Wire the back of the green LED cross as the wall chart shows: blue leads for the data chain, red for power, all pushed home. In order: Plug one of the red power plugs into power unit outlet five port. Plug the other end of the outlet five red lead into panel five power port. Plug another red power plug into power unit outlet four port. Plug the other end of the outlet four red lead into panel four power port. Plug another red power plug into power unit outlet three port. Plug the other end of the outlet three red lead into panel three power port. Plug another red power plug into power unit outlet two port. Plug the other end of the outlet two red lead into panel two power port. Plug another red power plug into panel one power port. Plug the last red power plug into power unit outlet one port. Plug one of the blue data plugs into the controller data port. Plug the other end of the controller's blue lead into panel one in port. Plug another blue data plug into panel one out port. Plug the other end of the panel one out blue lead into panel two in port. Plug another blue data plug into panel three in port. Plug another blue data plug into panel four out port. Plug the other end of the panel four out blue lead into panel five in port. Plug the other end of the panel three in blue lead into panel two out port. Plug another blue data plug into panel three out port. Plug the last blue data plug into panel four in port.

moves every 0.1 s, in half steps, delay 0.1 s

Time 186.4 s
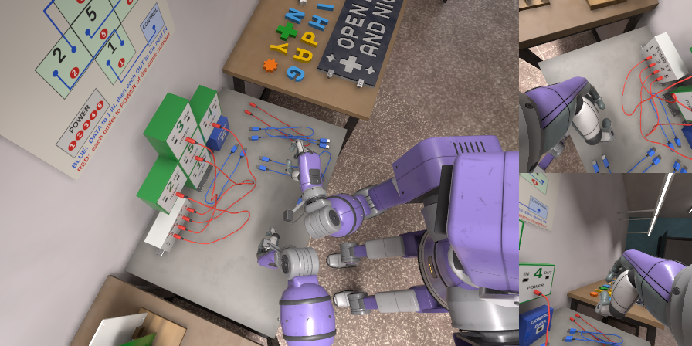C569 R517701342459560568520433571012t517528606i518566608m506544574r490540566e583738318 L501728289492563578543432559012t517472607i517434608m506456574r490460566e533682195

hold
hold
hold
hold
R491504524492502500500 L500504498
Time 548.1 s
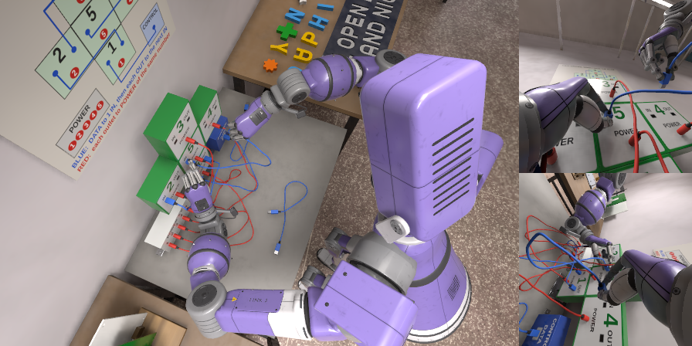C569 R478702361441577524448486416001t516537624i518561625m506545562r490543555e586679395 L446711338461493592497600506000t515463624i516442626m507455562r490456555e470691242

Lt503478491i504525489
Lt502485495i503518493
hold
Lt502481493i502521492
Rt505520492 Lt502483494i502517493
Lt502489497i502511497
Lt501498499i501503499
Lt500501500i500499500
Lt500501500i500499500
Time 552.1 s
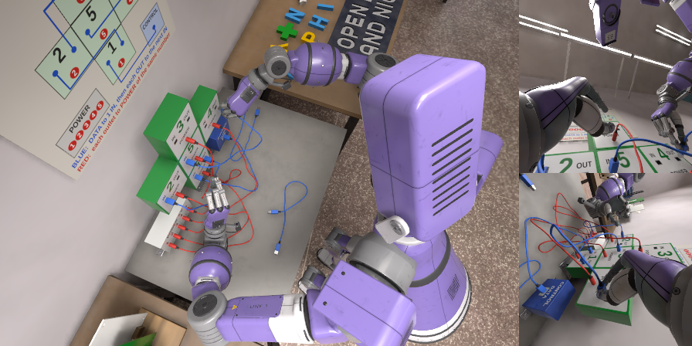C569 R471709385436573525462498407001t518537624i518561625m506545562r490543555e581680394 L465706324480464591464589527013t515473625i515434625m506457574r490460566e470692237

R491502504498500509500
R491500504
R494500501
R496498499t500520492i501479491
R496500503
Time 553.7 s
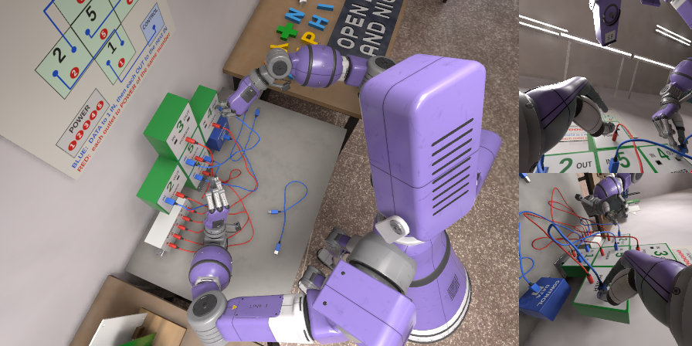C569 R470710385433570524462495407001t517536624i515560625m506545562r490543555e581683393 L465706324480464591464589527013t515473625i515434625m506457574r490460566e470692237

L500500500
hold
hold
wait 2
R497500496501498496500
R495500497502498491500t500520492
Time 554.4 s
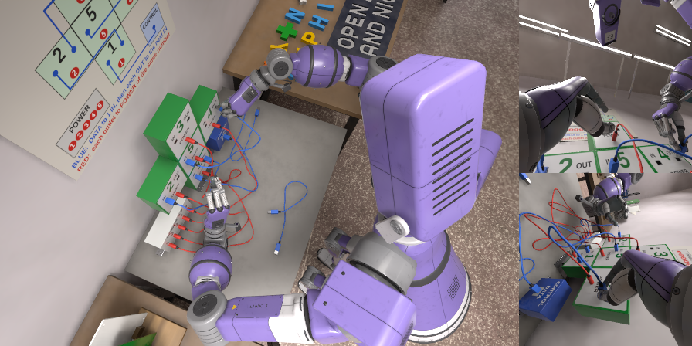C569 R470710385433570524462495407001t516536624i515560625m506545562r490543555e582683394 L465706324480464591464589527013t515473625i515434625m506457574r490460566e470692237

R494500499502498491500
R495502503
R494500501
R495498495
R496498493
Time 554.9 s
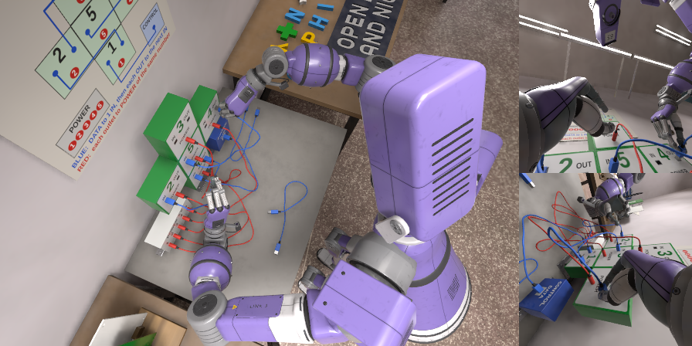C569 R469710385436573524463498407001t515536624i515560625m506545562r490543555e579682393 L465706324480464591464589527013t515473625i515434625m506457574r490460566e470692237

R496500493
R498500498
R499500504
R499500506
R499500506
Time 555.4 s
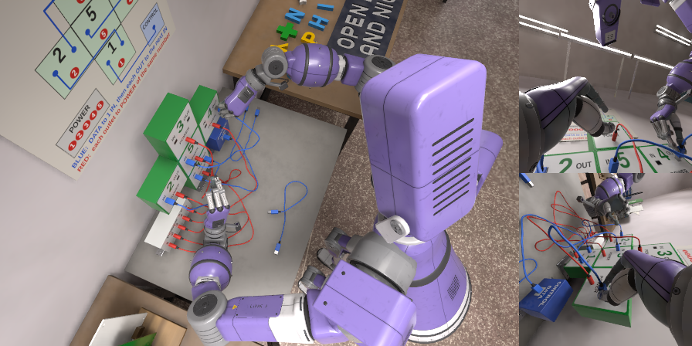C569 R469710384436573524463498407001t516536624i515560625m506545562r490543555e578681393 L465706324480464591464589527013t515473625i515434625m506457574r490460566e470692237

R496500503
R494500499
hold
R496500499
hold
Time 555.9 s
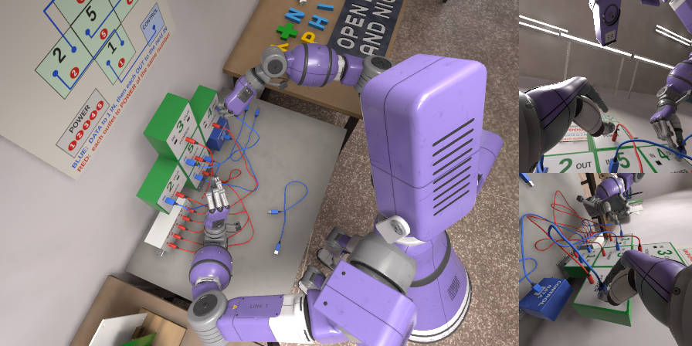C569 R468710385436573524463498407001t516536624i515560625m506545562r490543555e578682393 L465706324480464591464589527013t515473625i515434625m506457574r490460566e470692237

hold
R496500503500496502500t501528488i505472487
R495502507501492504500t502530486i506471485
R489502508500490502500i506470485
R486502509500492502500
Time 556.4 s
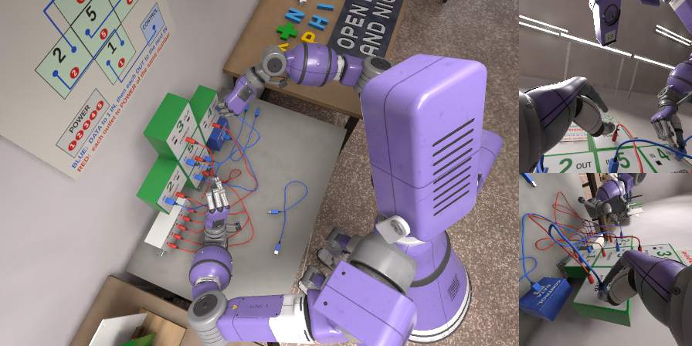C569 R468710385434572522467498406001t516536624i516560625m506545562r490543555e578682393 L465706324480464591464589527013t515473625i515434625m506457574r490460566e470692237

R482500510
R482500512500496500500
R482500514500492500500
R482502514500490502500
R486500509500498502500
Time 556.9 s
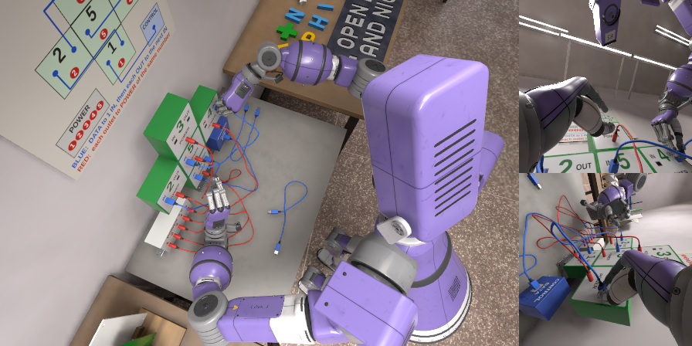C569 R466710387433572516474497404000t517537624i516560625m506545562r490543555e573682391 L465705324480464591464589527013t515473625i515434625m506457574r490460566e470692237

R487498507502510502500t501530486i505471486
R485500505502516500500
R486502503500514502500e503492504
R487504507500504502500
R487506509500494502500
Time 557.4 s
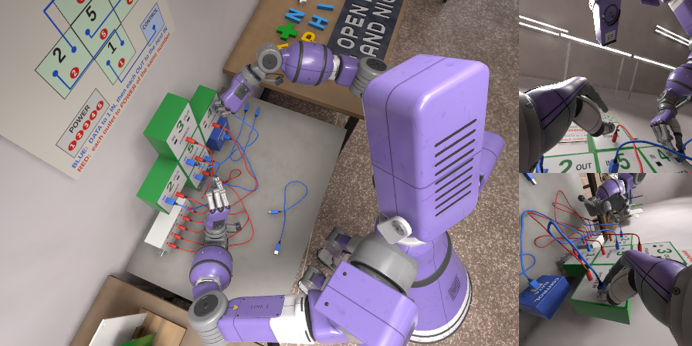C569 R465709386434572521467498406000t518537624i517560625m506545562r490543555e574681391 L466705324480464591464589527013t515473625i515434625m506457574r490460566e470692237

R487504509500494502500
R487502509
hold
hold
R496502501500506502500
R503504495500508502500
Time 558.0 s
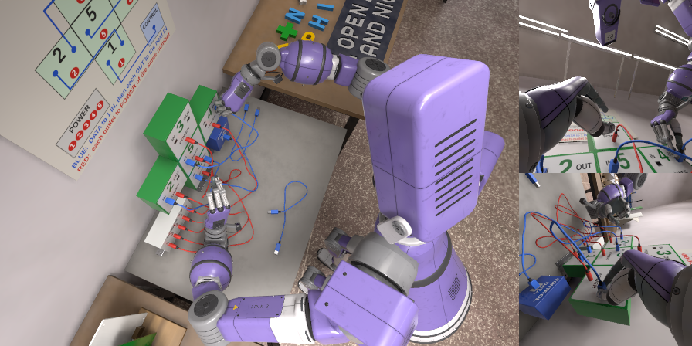C569 R465709387433572518471498404000t518537624i517561625m506545562r490543555e573681391 L466705324480464591464589527013t515473625i515434625m506457574r490460566e470692237

R503504495500506500500
R502502498
Rt503531485
hold
Rt503524490i504477491
Rt501508498i501492498
Rt500499500i501500500
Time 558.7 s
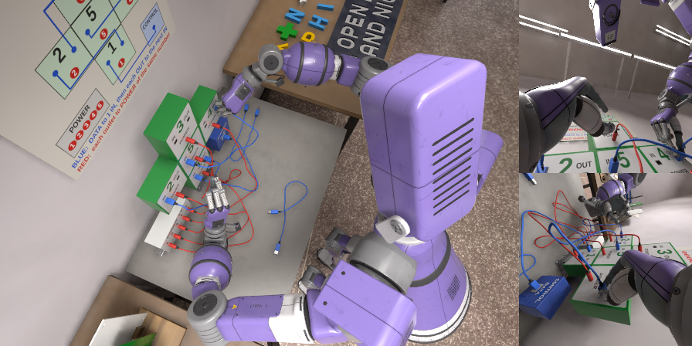C569 R466710386434572521467498405001t516536624i515561625m506545562r490543555e575682392 L465706324480464591464589527013t515473625i515434625m506457574r490460566e470692237

Rt500499500i500501500
Rt500499500i500502500
Rt500499500i500502500
Rt500494500i500505500m500500502r500499502
Rt500492499r500499505
Rt499494500i499503500m500498507r500499505
Ri499500500m500498508r500499505
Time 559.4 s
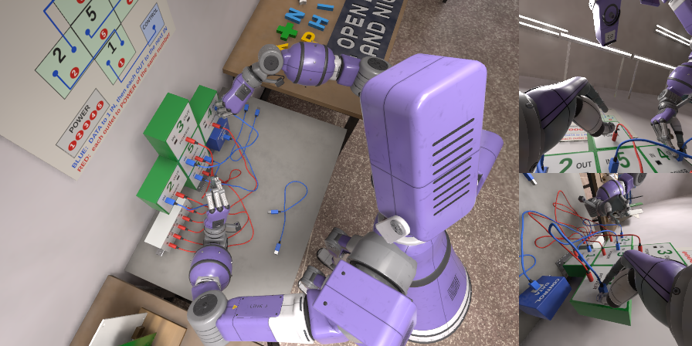C569 R466710386434572521467498405011t516530624i516566625m506545564r490542557e575682392 L465706324480464591464589527013t515473625i515434625m506457574r490460566e470692237

R500498500t499500500m500499507r500499505
R507492496500502498500m500501505r500499505
R517484493501504496500m500500502
R530476488502508491500m500500502r500499502
R540472484502508489500
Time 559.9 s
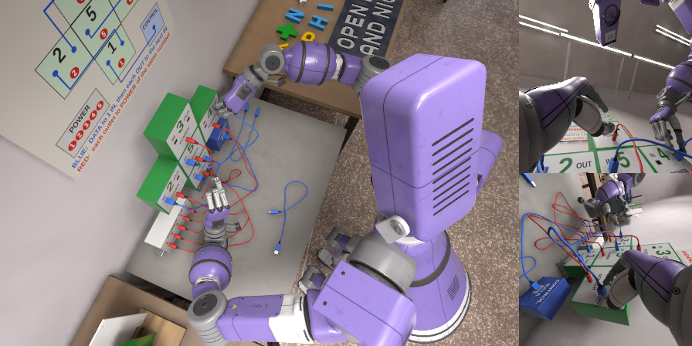C569 R468708385435573522466498406013t515527624i515567625m507543573r490541565e577680393 L465706324480464591464589527013t515473625i515434625m506457574r490460566e470692237

R551472478500506492500
R562476473501504496500e556478515
R572478471e566478515
R576478470
R575482468
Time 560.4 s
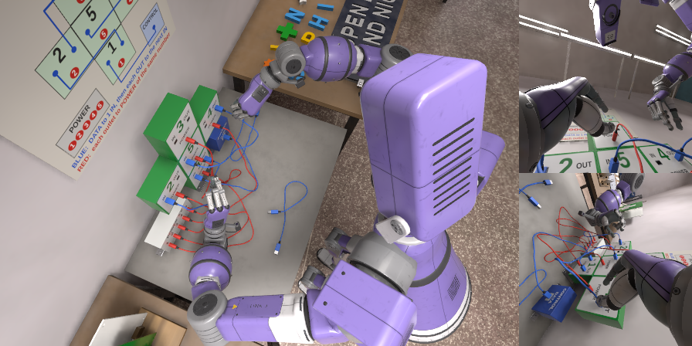C569 R482701379440576527461502408012t515527624i515567625m507543574r490540566e590675397 L465706324480464591464589527013t515473625i515434625m506457574r490460566e470692237

R568484472
R553488479
R534492487
R515496493
hold
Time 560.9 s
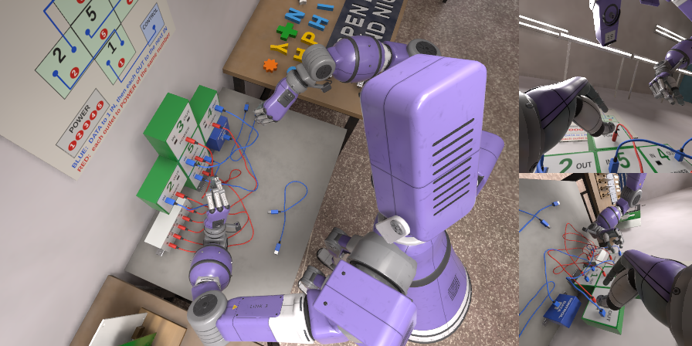C569 R498698373440576527461502408012t515527624i515567625m507543574r490540566e604672397 L465706324480464591464589527013t515473625i515434625m506457574r490460566e470692237

hold
hold
hold
R501520485 L510510500493504507500
R502540471 L522520500483510518500
R503560456499500504500 L533528500471516526500
